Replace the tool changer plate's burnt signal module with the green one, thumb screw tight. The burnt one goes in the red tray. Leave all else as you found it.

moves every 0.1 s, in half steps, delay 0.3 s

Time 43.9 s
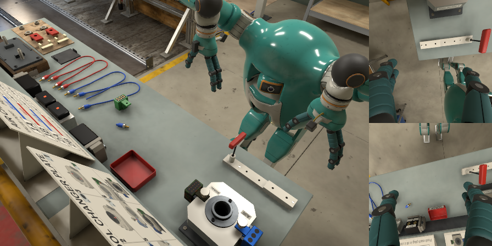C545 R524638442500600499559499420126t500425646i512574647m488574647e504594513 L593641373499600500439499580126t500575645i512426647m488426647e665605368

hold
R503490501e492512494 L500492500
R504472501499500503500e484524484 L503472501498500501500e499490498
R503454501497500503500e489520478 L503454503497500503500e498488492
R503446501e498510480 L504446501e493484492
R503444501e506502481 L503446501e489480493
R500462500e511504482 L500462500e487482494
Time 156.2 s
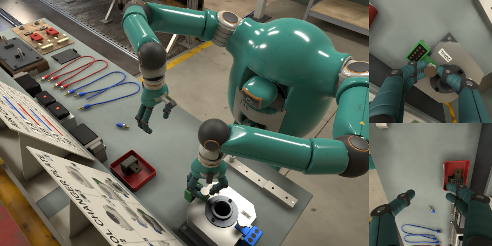C545 R488657406501600499431500428062t500460645i512539646m488539646e470606478 L525675357500600500600500499018t500520645i512485646m488484647e599621346

L500500500499388502500t500499500
L500500500499388502500t500499500i500496500m500497500
L500500500499390502500
L500500500499390502500t500501500
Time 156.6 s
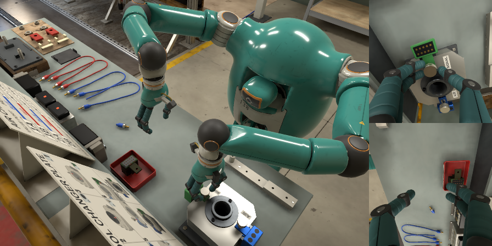C545 R488657406501600499431500428062t500460645i512539646m488539646e470606478 L525675356500600500585500553026t500524645i512481646m488480647e599621346

L500498500499388502500
L500500500499388502500
L500500500499388502500
L500500500500388500500
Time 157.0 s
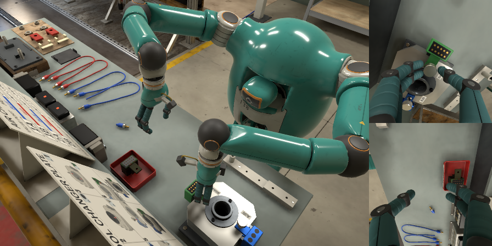C545 R488657406501600499431500428062t500460645i512539646m488539646e470606478 L525675356500600500518500598028t500523645i512478646m488478647e599621346

L500500500500386500500e500492500
L500500500499388502500
L502500501499388502500
L500498500499388502500
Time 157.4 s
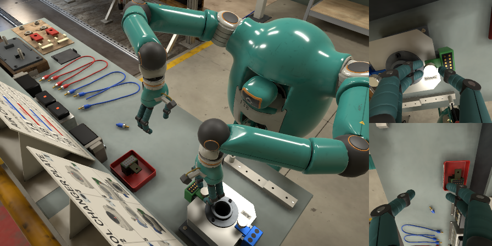C545 R488657406501600499431500428062t500460645i512539646m488539646e470606478 L525675356500600500439500579029t500524645i512477646m488477647e599621346

L500500500499388502500
L500500500499388502500
L500500500499390502500
L500500500499388502500
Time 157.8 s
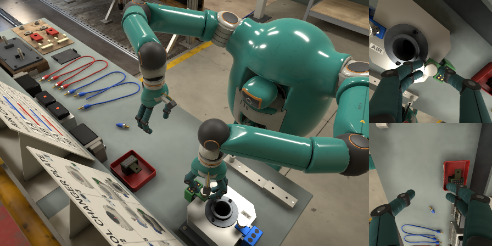C545 R488657406501600499431500428062t500460645i512539646m488539646e470606478 L525675356500600500400500509029t500524645i512477646m488477647e599619346

L500500500499388502500
L500500500499390502500
L500500500499388502500
L500500500500386500500
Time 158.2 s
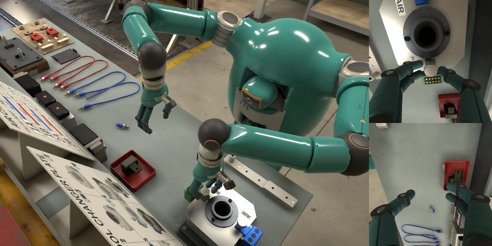C545 R488657406501600499431500428062t500460645i512539646m488539646e470606478 L525675357500600500427500432029t500524645i512477646m488477647e599619346

L500500500500388500500
L500500500499388502500
L500500500499396502500
L501500498499434502500
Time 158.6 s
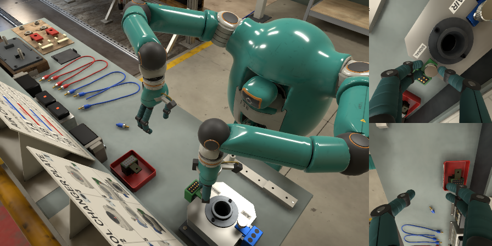C545 R488657406501600499431500428062t500460645i512539646m488539646e470606478 L525675357500600500501500400029t500524645i512477646m488477647e599619346

hold
L500500500500496500500
hold
hold
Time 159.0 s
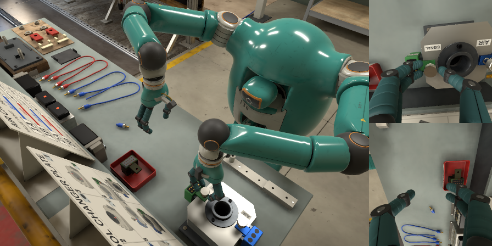C545 R488657406501600499431500428062t500460645i512539646m488539646e470606478 L525675356500600500565500424029t500524645i512477646m488477647e599618346

Lt500497500i500503500m500505499
L500500500500502500500t500496500i500504500
Lt500496500i500504500m500505500
L500500500500502500500t500496500i500504500m500504500
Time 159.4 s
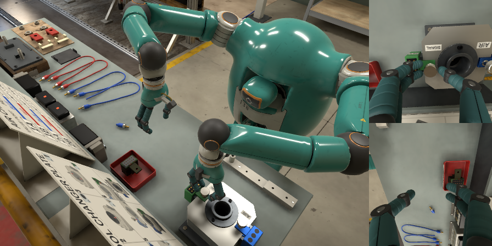C545 R488657406501600499431500428062t500460645i512539646m488539646e470606478 L525675356500600500566500425029t500524645i512477646m488477647e599618346

Lt500501500i500504500m500504500
L500500500500502500500i500504500m500499500
L500500500500506500500i500504500m500499500
L500500500500510500500i500505500
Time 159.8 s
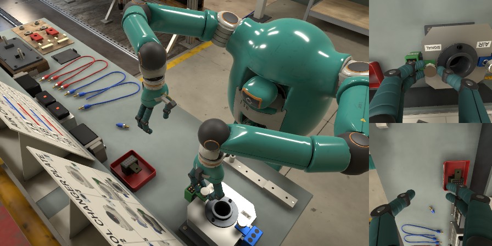C545 R488657406501600499431500428062t500460645i512539646m488539646e470606478 L525675356500600500565500424021t500520645i512482646m488482647e599618346

L500500500500522500500t500492498i500505498m500507498
L500500500500540500500t500486495i500508496m500511496
L498500499501568498500t500489496i500506497m500508497
L498500499501594498500t500488496i500508497m500509497
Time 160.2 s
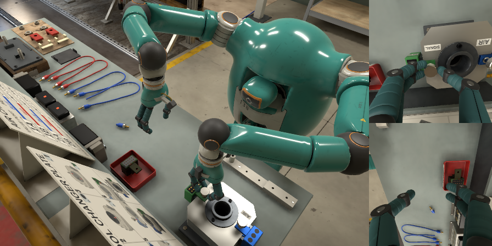C545 R488657406501600499431500428062t500460645i512539646m488539646e470606478 L525675357500600500560500420021t500522645i512485647m488482647e599618346

L500500500501606498500t500486495i500510496m500511496
L500500500501608498500t500484494i500512496m500512496
L499500502501608498500t500482493i500513495m500514495
L499500502501610498500t500486494i500510496m500512496
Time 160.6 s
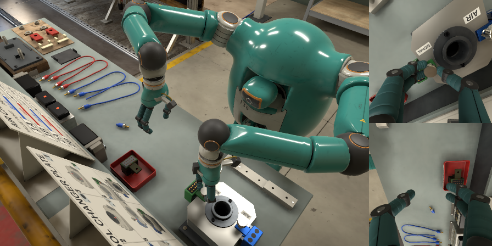C545 R488657406501600499431500428062t500460645i512539646m488539646e470606478 L525675356500600500509500400017t500519645i512486646m488484646e599619346

L499500502501610498500t500484493i500512495m500513495
L500500503501608498500t500481492i500514494m500515494
L500500503501608498500t500479490i500515493m500517493
L500500503501610498500
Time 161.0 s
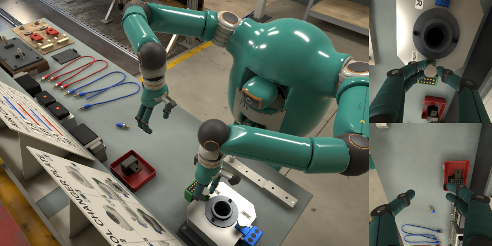C545 R488657406501600499431500428062t500460645i512539646m488539646e470606478 L525675356501600500434501425017t500519645i512486646m488484646e599619346

L500500503501610498500
L502500504501608498500t500480491
L502500504501608498500
L503500503501610498500
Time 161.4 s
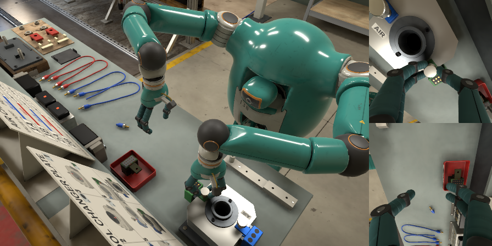C545 R488657406501600499431500428062t500460645i512539646m488539646e470606478 L525675356500600500400500496016t500519644i512486646m488485646e599620346

L503500503501610498500
L503500503501608498500
L503500503501608498500
L504500501501608498500
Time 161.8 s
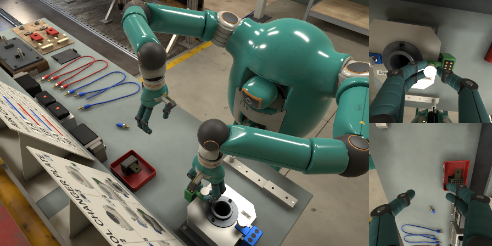C545 R488657406501600499431500428062t500460645i512539646m488539646e470606478 L524675356500600500428500570016t500519644i512486646m488485646e599620346

L504500501500608497500
L503500500500610497500
L503500500500610497500
L503500500501608498500
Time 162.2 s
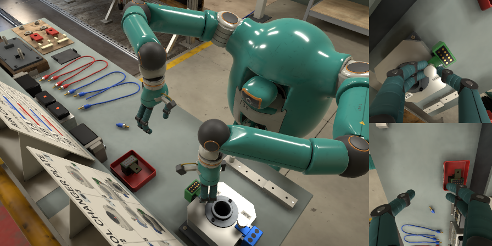C545 R488657406501600499431500428062t500460645i512539646m488539646e470606478 L524675356500600500500500600016t500519644i512486646m488485646e599621346

L503500500501608498500
L503500500501608498500
L501500498500608497500
L501500498500602497500
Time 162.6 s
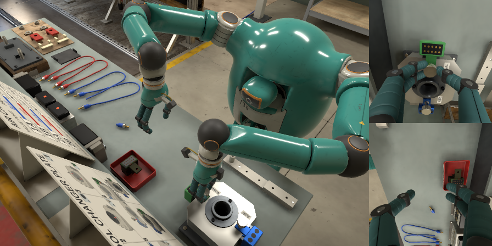C545 R488657406501600499431500428062t500460645i512539646m488539646e470606478 L524675357500600500572500569016t500519644i512486646m488484646e599621346

L501500498501566498500
Lt500482492i500513495m500515494
Lt500486495i500510497m500512496
Lt500484494i500511496m500514495
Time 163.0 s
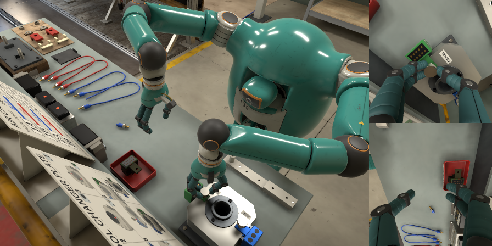C545 R488657406501600499431500428062t500460645i512539646m488539646e470606478 L525675357500600500600500501016t500519644i512486646m488484646e599621346

Lt500487495i500510496m500511496
Lt500495499i500504499m500504499
L501500498500498500500t500501500i500499500m500499500
L501500498500494500500t500502500i500498500m500498500
L501500498500484500500t500503500i500497500m500497500
L500500500499448502500t500503500i500497500m500497500
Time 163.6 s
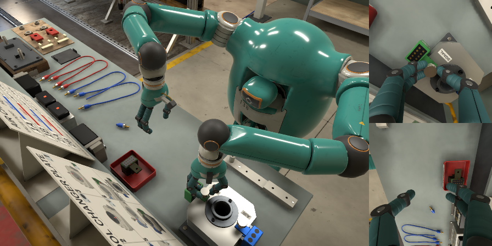C545 R488657406501600499431500428062t500460645i512539646m488539646e470606478 L525675357500600501600500497018t500520645i512486646m488484646e599621346

L500500500499410502500t500501500
L500500500499392502500t500499499i500499499
L500500500500390500500
L499500502499390502500
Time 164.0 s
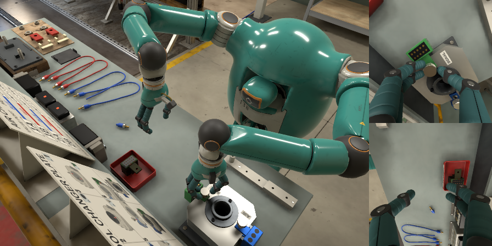C545 R488657406501600499431500428062t500460645i512539646m488539646e470606478 L525675356500600500597500525025t500523645i512482646m488480647e599621346

L499500502499390502500
L500500500499390502500t500501500i500498500m500499499
L500500500499388502500t500502501i500497501m500498500
L500500500499390502500i500497501
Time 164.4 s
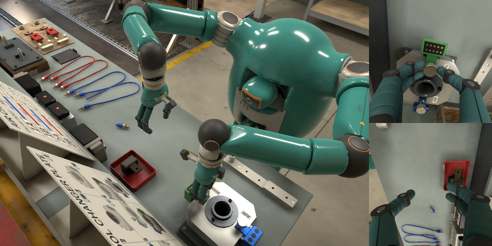C545 R488657406501600499431500428062t500460645i512539646m488539646e470606478 L525675357500600500548500588024t500521644i512481645m488479647e599621346

L500500500499390502500t500502501i500497501
L500500500499388502500m500499500e500492500
L500500500499388502500
L500500500499390502500
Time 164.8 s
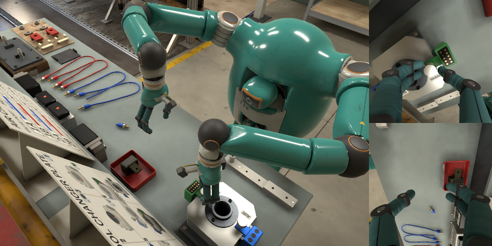C545 R488657406501600499431500428062t500460645i512539646m488539646e470606478 L525675356500600500469500595028t500523645i512479646m488478646e599621346

L500500500499388502500
L500500500499390502500
L500500500500390503500
L500500500500390503500
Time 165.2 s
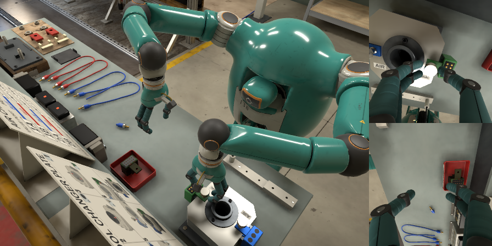C545 R488657406501600499431500428062t500460645i512539646m488539646e470606478 L525675356500600500409500541030t500524645i512477647m488477646e599620346

L500500500500388500500
L500500500500388500500
L500500500499390502500
L500500500499390502500
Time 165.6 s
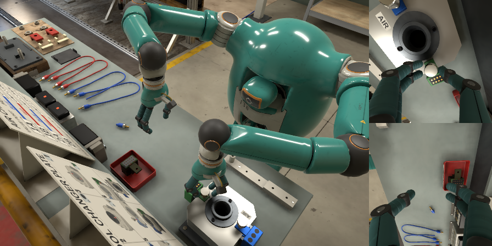C545 R488657406501600499431500428062t500460645i512539646m488539646e470606478 L525675356500600500408500461030t500524645i512477647m488477646e599620346

L500500500499388502500
L500500500499388502500
L500500500499390502500
L498500499500390500500
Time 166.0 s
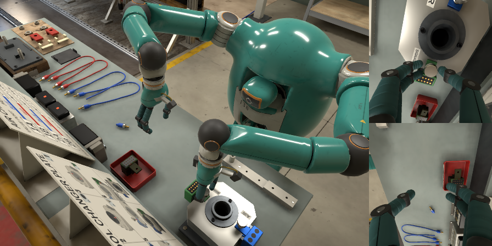C545 R488657406501600499431500428062t500460645i512539646m488539646e470606478 L525675356500600500466500406030t500524645i512477647m488477646e599619346

L500500500500388500500e499490502
L500500500499390502500
L500498500499398502500
L500500500500436500500
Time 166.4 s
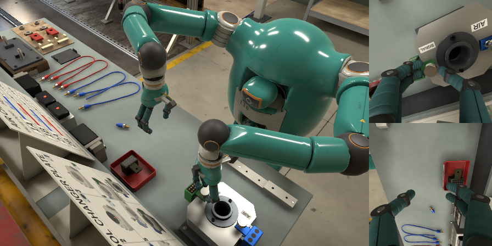C545 R488657406501600499431500428062t500460645i512539646m488539646e470606478 L525675356501600500547500412030t500524645i512477647m488477646e599619346

L500500500500476500500
hold
hold
Lt500496500i500504500m500504500
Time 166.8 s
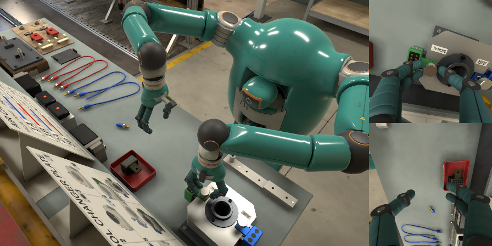C545 R488657406501600499431500428062t500460645i512539646m488539646e470606478 L525675356501600500588500453030t500524645i512477647m488477646e599617346

Lt500495500i500505500
L500500500500502500500t500495500i500505500m500505500
Lt500500501i500505500m500505500
L500500500500502500500t500501500i500505500m500505500
L500500500500504500500i500505500m500500501
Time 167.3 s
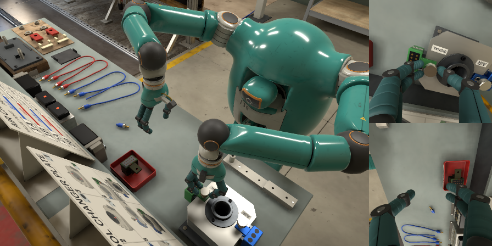C545 R488657406501600499431500428062t500460645i512539646m488539646e470606478 L525675356500600500588500453024t500521645i512480647m488480646e599617346

L500500500500506500500t500491497i500505498m500504498
L500500500500510500500t500477491i500514494m500515494
L501500498500522500500t500471486i500519491m500520491
L500500500500538500500t500474487
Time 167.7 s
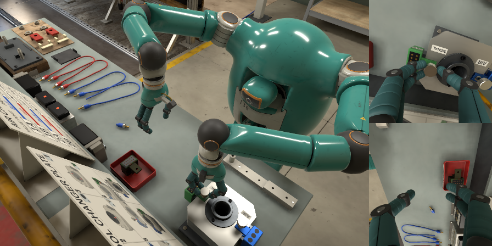C545 R488657406501600499431500428062t500460645i512539646m488539646e470606478 L525675356500600500587500451021t500522646i512484647m488483647e599617346

L497500500500564500500t500474487i500519491m500521491
L497500500501588498500
L499500502501598498500t500471485i500522490m500523490
L499500502501600498500t500468482i500524488m500526488
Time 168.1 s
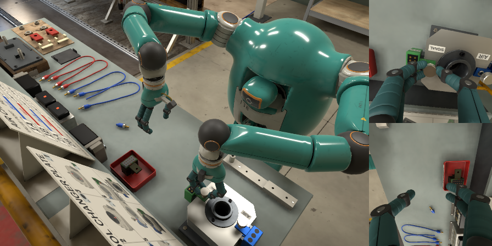C545 R488657406501600499431500428062t500460645i512539646m488539646e470606478 L525675356500600500578500438016t500518645i512485646m488484646e599618346

L499500502501600498500t500465479i500527486m500528486
L499500502501602498500
L499500502501602498500
L500500503501600498500
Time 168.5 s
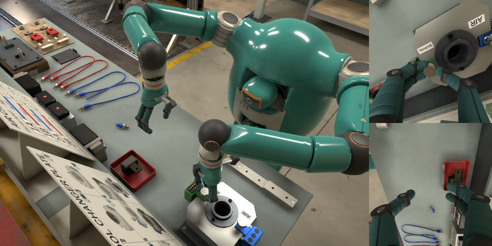C545 R488657406501600499431500428062t500460645i512539646m488539646e470606478 L525675356500600500521500402015t500518645i512486646m488484646e599618346

L500500503500600500500
L500500503500600500500
L500500503501600498500
L500500503500600497500
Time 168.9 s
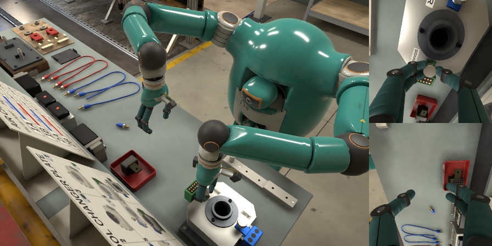C545 R488657406501600499431500428062t500460645i512539646m488539646e470606478 L525675356500600501449501414015t500517645i512486646m488484646e599619346

L502500504500602497500
L503500503501602498500
L503500503501600498500
L503500503501600498500
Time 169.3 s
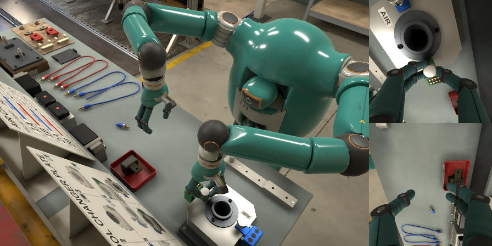C545 R488657406501600499431500428062t500460645i512539646m488539646e470606478 L524675356500600500404500471015t500517645i512486646m488484646e599619346

L503500503501600498500
L504500501501598498500
L504500501500584497500
L503500500500570497500
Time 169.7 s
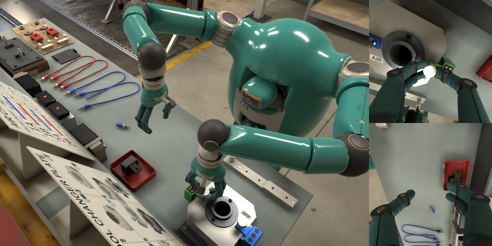C545 R488657406501600499431500428062t500460645i512539646m488539646e470606478 L524675356500600500410500544015t500517645i512486646m488484646e599620346

L503500500501562498500
L503500500500560500500
L503500500500560500500t500466480
L504500498500560497500
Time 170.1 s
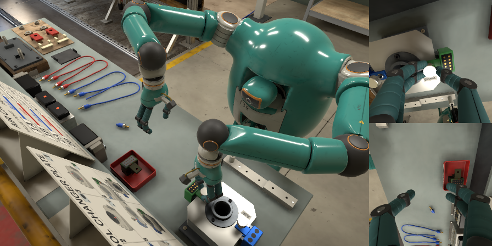C545 R488657406501600499431500428062t500460645i512539646m488539646e470606478 L524675356500600500454500589015t500517645i512486646m488484646e599620346

L504500498500560497500
L503500497500562500500
L503500497500562500500
L501500498501558498500
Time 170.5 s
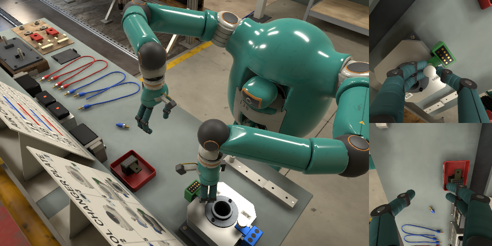C545 R488657406501600499431500428062t500460645i512539646m488539646e470606478 L524675357500600500496500600015t500517645i512486646m488484646e599620346

L501500498500544497500
L501500498500530500500
L501500498500524500500
L501500498500522500500
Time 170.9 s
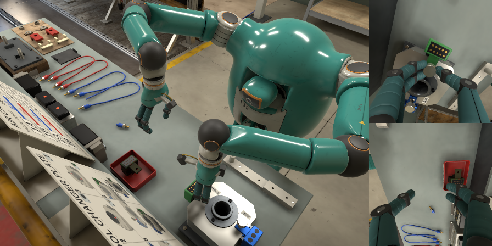C545 R488657406501600499431500428062t500460645i512539646m488539646e470606478 L525675357500600501540499592015t500517645i512485646m488485646e599621346

L500500500500492500500
hold
hold
hold
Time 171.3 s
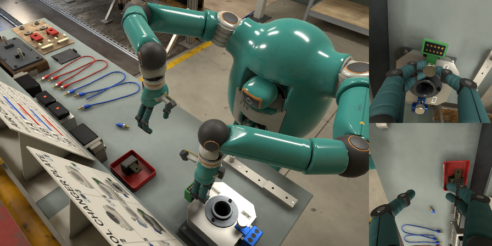C545 R488657406501600499431500428062t500460645i512539646m488539646e470606478 L525675357500600500556500583015t500517645i512485646m488485646e599621346

hold
Lt500482492i500515494m500514494
Lt500501500i500501500m500501500
Lt500501500i500499500m500499500
Lt500502500i500498500m500498500
Lt500503500i500497500m500497500
Lt500508500i500491500m500491500
Lt500509500i500488500m500488500
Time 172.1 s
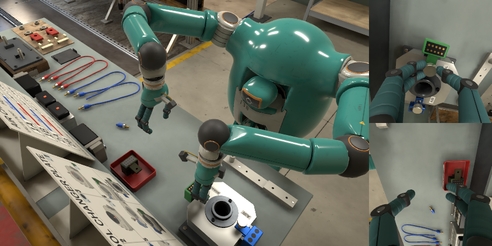C545 R488657406501600499431500428062t500460645i512539646m488539646e470606478 L525675356500600501550499587019t500520645i512483647m488483646e599621346

Lt500506500i500492500m500492500
hold
hold
L500492500
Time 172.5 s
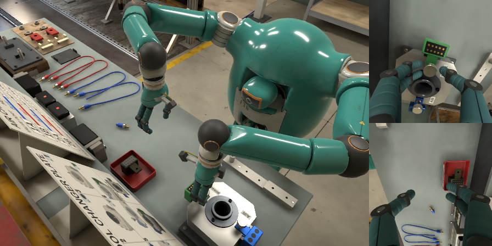C545 R488657406501600499431500428062t500460645i512539646m488539646e470606478 L525675357500600501550499587037t500528645i512474647m488474647e599621346

L500476500
L501454498
L506432500
L521422494
L546424486
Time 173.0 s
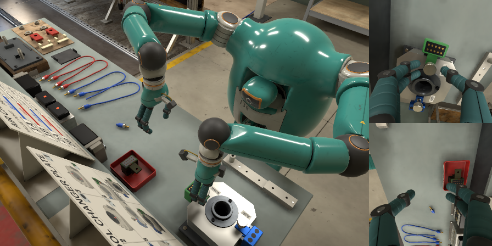C545 R488657406501600499431500428062t500460645i512539646m488539646e470606478 L525673357500600500550499587040t500529645i512472647m488472647e599620346

L565434481
L575440479
L573448478e570456485
L569454480e566458490
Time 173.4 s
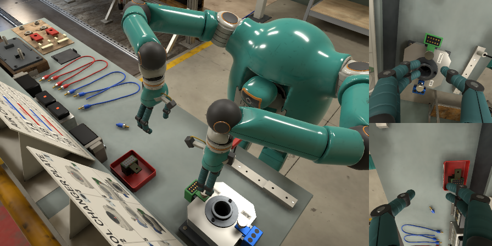C545 R488657406501600499431500428062t500460645i512539646m488539646e470606478 L530658355500600500550500587040t500529645i512472647m488472647e603612345

L557460485e555472494
L542472488
L525482492
hold
